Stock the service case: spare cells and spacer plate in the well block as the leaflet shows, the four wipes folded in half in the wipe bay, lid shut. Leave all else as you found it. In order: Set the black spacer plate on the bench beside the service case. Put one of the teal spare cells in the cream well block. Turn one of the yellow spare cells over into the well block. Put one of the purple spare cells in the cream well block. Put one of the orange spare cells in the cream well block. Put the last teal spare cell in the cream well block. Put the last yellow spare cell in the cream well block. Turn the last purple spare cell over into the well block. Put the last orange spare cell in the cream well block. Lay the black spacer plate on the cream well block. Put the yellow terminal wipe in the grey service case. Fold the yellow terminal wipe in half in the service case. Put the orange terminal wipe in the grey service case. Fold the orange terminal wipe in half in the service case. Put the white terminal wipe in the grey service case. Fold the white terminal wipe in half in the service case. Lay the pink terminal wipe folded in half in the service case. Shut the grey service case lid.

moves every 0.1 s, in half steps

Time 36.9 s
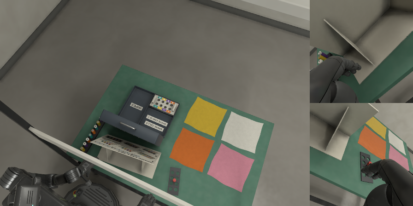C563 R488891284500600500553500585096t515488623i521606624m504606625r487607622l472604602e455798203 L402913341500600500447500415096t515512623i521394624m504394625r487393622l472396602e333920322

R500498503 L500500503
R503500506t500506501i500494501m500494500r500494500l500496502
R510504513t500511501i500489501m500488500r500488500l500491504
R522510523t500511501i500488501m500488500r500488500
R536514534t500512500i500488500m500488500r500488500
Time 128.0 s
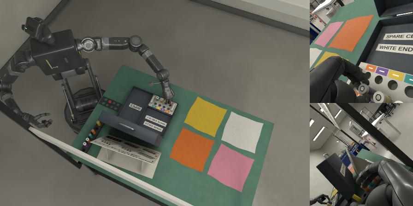C563 R322891422592500540540500408036t515521624i524572625m506572625r490540566l479539560e222894488 L524919469497600495456503590012t515468624i525440626m506441625r490457556l478458551e468853551

hold
Lt502492498i498507498m500501500
Lt501500500i500501500m500501500
Lt500501500i500499500m500499500
Lt500501500i500498500m500498500
Lt500501500i500498500m500497500
Lt500502500i500497500m500497500
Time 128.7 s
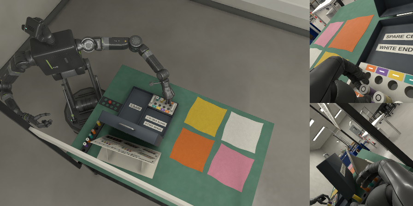C563 R322891422592500540540500408036t515521624i524572625m506572625r490540566l479539560e222894488 L524919469497600495456503590017t515470625i525438626m506439625r490457556l478458551e468853551

Lt500506500i499493499m500493500r500502504l501502502
Lr500501503l500501502
Lt500502499i499496499r500502507l500501504
Li499499500r500500504l500501503
Lt500499500r500500504l501503504
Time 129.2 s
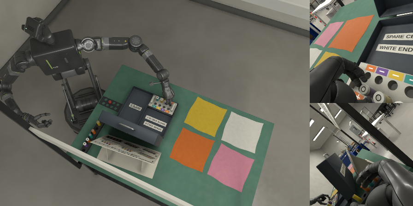C563 R322891422592500540540500408036t515521624i524572625m506572625r490540566l479539560e222894488 L524919469497600495456503590028t515475624i524431625m506432625r490459562l478459555e468853551

Lr500500502l501502503
Lr500500502l501501504
Lr500500502
Lr500500502
Lr500501501
hold
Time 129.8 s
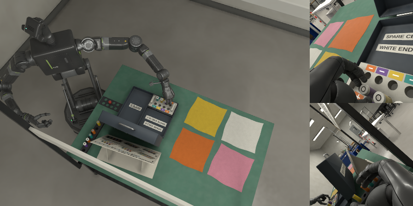C563 R322891422592500540540500408036t515521624i524572625m506572625r490540566l479539560e222894488 L524919469497600495456503590028t515475625i524431626m506432625r490459566l479461559e468853551

L497494500t500505500i500495500m500495500r500501501
L497488500
L494478500i500496500
L490466501m500498500
L477462505
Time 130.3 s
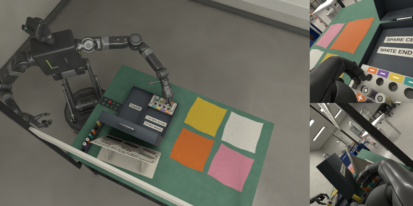C563 R322891422592500540540500408036t515521624i524572625m506572625r490540566l479539560e222894488 L523915469497600495456503590037t515479625i524427626m507427625r490460566l479461560e468850553

L462464510
L445470518503500500500
L429478522504500499500
L419484523
L416488526503500500500
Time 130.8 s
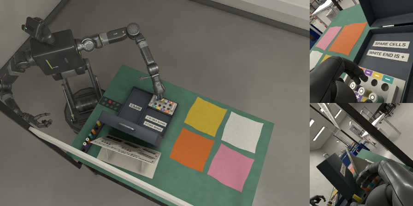C563 R322891422592500540540500408036t515521624i524572625m506572625r490540566l479539560e222894488 L505907476499600497456502590038t515479625i524427626m507427625r490460566l479461560e465836564

L416488526503500500500e483452537
L415488522504500499500
L416488518
L414494515
L414496506501500501500
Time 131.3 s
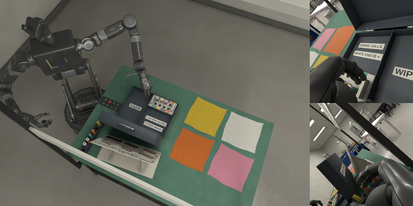C563 R322891422592500540540500408036t515521624i524572625m506572625r490540566l479539560e222894488 L482905482500600499456501590038t515479625i524427626m507427625r490460566l479461560e461824573

L414498498501498501500
L414502495
L412502494501498501500
L412502491
L414502492500498500500
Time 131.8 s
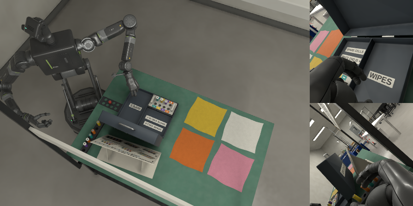C563 R322891422592500540540500408036t515521624i524572625m506572625r490540566l479539560e222894488 L458906480500600500454500589038t515479625i524427626m507427625r490460566l479461560e461825574

L415502488500496500500
L417502481
L420502472501496501500
L423502464501496501500
L424504457500496500500
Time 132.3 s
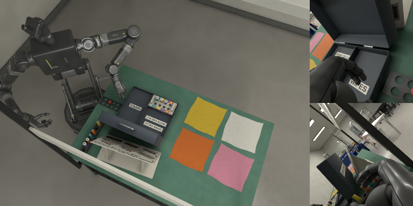C563 R322891422592500540540500408036t515521624i524572625m506572625r490540566l479539560e222894488 L438906475500600500451500587038t515479625i524427626m507427625r490460566l479461560e466839563

L427504451500494500500
L428502450500494500500e501594393
L430502448500494500500
L433502446501494499500
L435504443503496500500
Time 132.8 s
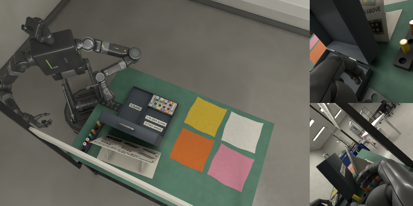C563 R322891422592500540540500408036t515521624i524572625m506572625r490540566l479539560e222894488 L416907460500600500446500584038t515479625i524427626m507427625r490460566l479461560e465864534

L441502437500498500500
L447502432500498500500
L451502427500498500500
L455502426500498500500e456520415
L455502426500498500500e454512422
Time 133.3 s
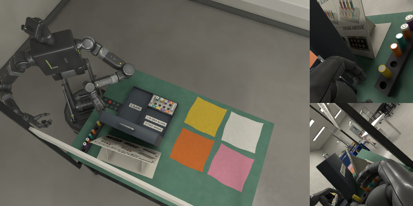C563 R322891422592500540540500408036t515521624i524572625m506572625r490540566l479539560e222894488 L402908440500600500444500583038t515479625i524427626m507427625r490460566l479461560e454876508

L455500426e450510426
L455500426e450508432
L455500429497498500500e448504436
L458502429e448500442
L464502429499498501500
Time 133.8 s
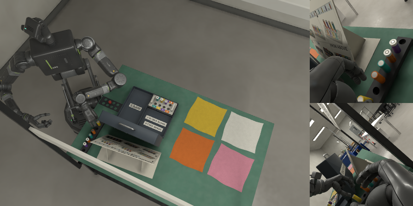C563 R322891422592500540540500408036t515521624i524572625m506572625r490540566l479539560e222894488 L390909420500600500443500582038t515479625i524427626m507427625r490460566l479461560e439877489

L471504433
L478504435
L485506436
L491508436
L493510442
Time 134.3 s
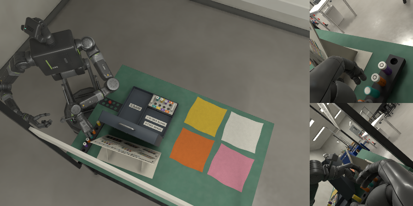C563 R322891422592500540540500408036t515521624i524572625m506572625r490540566l479539560e222894488 L385911401499600500443499582038t515479625i524427626m507427625r490460566l479461560e427876478

L495514452
L498518463
L499524476e482498490
L500528489e490502496
L500526497
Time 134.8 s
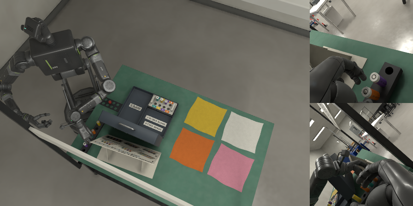C563 R322891422592500540540500408036t515521624i524572625m506572625r490540566l479539560e222894488 L384917394499600500443500582038t515479625i524427626m507427625r490460566l479461560e422875475

L501524501
L501514501
L501508501
hold
hold
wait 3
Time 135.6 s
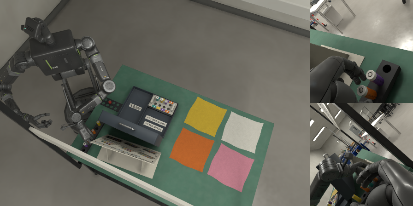C563 R322891422592500540540500408036t515521624i524572625m506572625r490540566l479539560e222894488 L384921393499600500443500582038t515479625i524427626m507427625r490460566l479461560e421877475

L504498504
hold
hold
hold
Lt500495500i500505500m500505500
Lt500494500
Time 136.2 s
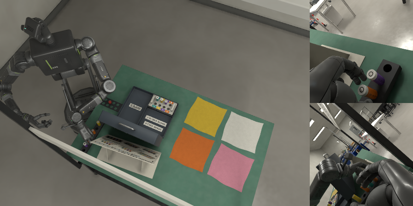C563 R322891422592500540540500408036t515521624i524572625m506572625r490540566l479539560e222894488 L384921394499600500443500582033t515477625i524429626m506429625r490460566l479461560e422877475

Li500506500m500505500
Lt500495500i500506500m500505500
Lt500496500i500506500m500505500
Lt500496500i500506500m500505500
Lt500496500i500506500m500505500
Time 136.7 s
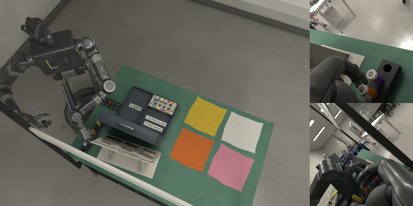C563 R322891422592500540540500408036t515521624i524572625m506572625r490540566l479539560e222894488 L384921394499600500443500582018t516470625i524438626m506436625r490460566l479461560e422877475

Lt500495500i500506500m500505500
L503498503t499500500m500505500
Lt500497499i499503499m500501499
Lt501491497i499504498m500503498r500500498l500499499
Lt502484495i499505497m499504497r500500497l500500497
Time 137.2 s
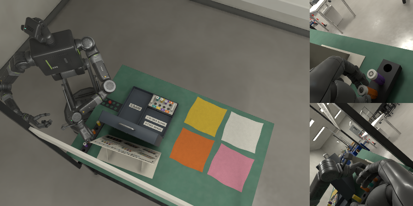C563 R322891422592500540540500408036t515521624i524572625m506572625r490540566l479539560e222894488 L384921394499600500443500582014t515469624i524441626m507439625r490460565l479461559e422877476

Lt502483495i499507497m499506497l501500497
Lt501485496r500500497l501500497
Li498509498m500506498r500500497l501499497
hold
Lr500500497l500500498
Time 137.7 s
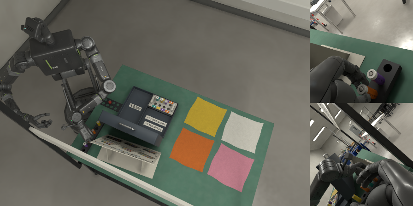C563 R322891422592500540540500408036t515521624i524572625m506572625r490540566l479539560e222894488 L384921394499600500443500582013t515468624i524440626m506440625r490460561l479460554e422877476

L501496501r500500497l500500498
L501492501
L500484503r500499497l500499498
L500474503
L500462503
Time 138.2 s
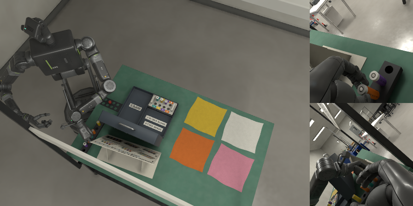C563 R322891422592500540540500408036t515521624i524572625m506572625r490540566l479539560e222894488 L384917394499600500443500582013t515468624i524441626m506440625r491459557l479460552e422876475

L499448504
L499438507r499499499l500499499
L500432514
L505438526e517474497
L514452543i498509497r500498499e531482509
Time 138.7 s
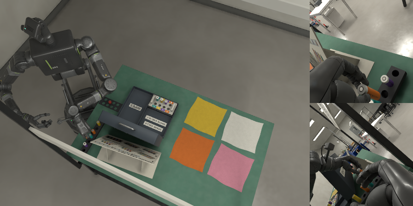C563 R322891422592500540540500408036t515521624i524572625m506572625r490540566l479539560e222894488 L384901398499600499443500582013t515468624i524441626m506440625r490458556l478459551e424871474

L525468560
L532484572
L539494580
L539500582
L539500582
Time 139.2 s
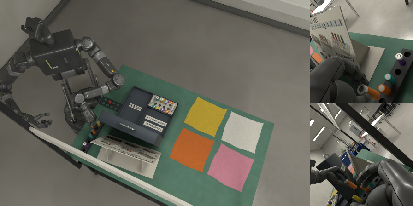C563 R322891422592500540540500408036t515521624i524572625m506572625r490540566l479539560e222894488 L393898418499600499443500582013t515468624i524441626m506440625r490457556l478459551e438873484

L539500582
L542500582e552500561
L542500582e553494566
L544500580503502500500
L550500577503506500500
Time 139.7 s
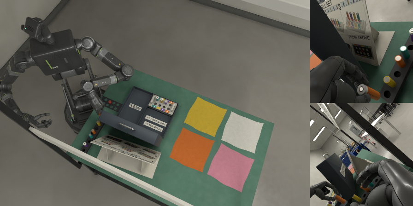C563 R322891422592500540540500408036t515521624i524572625m506572625r490540566l479539560e222894488 L405898440500600500444500583013t515468624i524441626m506440625r490457556l478459551e452873502

L553500574501508499500
L553498571500508500500
L557498567500510500500
L563498559501512501500
L570498549501512501500
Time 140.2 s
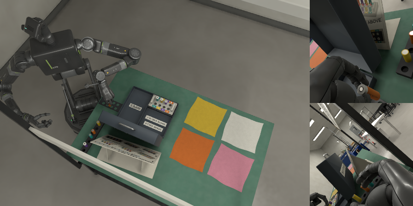C563 R322891422592500540540500408036t515521624i524572625m506572625r490540566l479539560e222894488 L421898458499600500452500588013t515468624i524441626m506440625r490457556l478459551e465864531

L576498540500514500500
L583498533500514500500
L586498528500510500500
L585498526500508500500
L585498526
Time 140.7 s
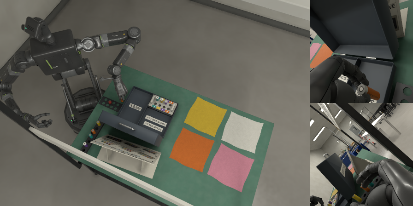C563 R322891422592500540540500408036t515521624i524572625m506572625r490540566l479539560e222894488 L441898467500600500461500592013t515468624i524441626m506440625r490457556l478459551e467841560

L585498526
L586498525500498500500
L586498525500496500500e483462537
L585500521499496499500
L585498512
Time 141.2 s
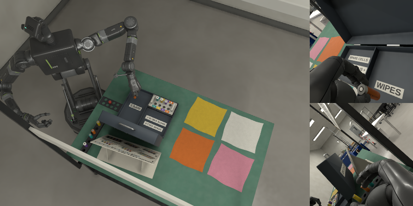C563 R322891422592500540540500408036t515521624i524572625m506572625r490540566l479539560e222894488 L467898474500600500460500591013t515468624i524441626m506440625r490457556l478459551e462828572

L588500506499498496500
L588500498499498493500
L586500491499498493500
L586500485499498493500t503486496i498510496m500505498
L586500485499498493500
